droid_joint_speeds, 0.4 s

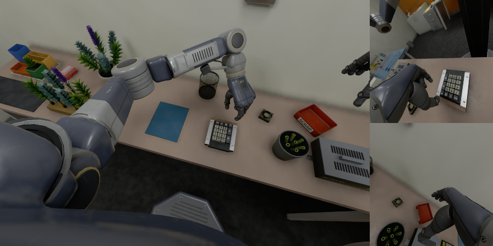R joints 59 81 -51 98 65 -96 25, 517 -314 1164, 0 0 -100, 100 0 0, 96, tips 15 -12 123, 21 106 124, 4 106 125, -13 107 122, -28 104 102. L joints 4 75 -73 53 105 -93 -87, 475 -48 984, -1 0 -100, 70 71 -1, 26, tips 15 -18 124, 15 -75 126, 6 -43 74, -10 -40 66, -22 -39 59. Torso joints 622. Base. Head 17 59. Camera 100 19 1468, 49 16 -86, 30 -95 0

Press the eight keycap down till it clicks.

[0.00, 0.00, 0.00, 0.00, 0.00, 0.00, 0.00, 0.00, 0.000, 0.000, 0.000, 0.000, 0.000, 0.000, 0.000, 0.000, 0.000, 0.000, 0.000, 0.000, 0.000, 0.000, 0.000, 0.00, 0.00, 0.01, -0.01, 0.00, 0.00, 0.02, 0.72, 0.000, 0.000, 0.000, 0.000, 0.000, 0.000, 0.000, 0.000, 0.000, 0.000, 0.000, 0.000, 0.000, 0.000, 0.000, 0.000, 0.000, 0.000, 0.000, 0.00, 0.00]
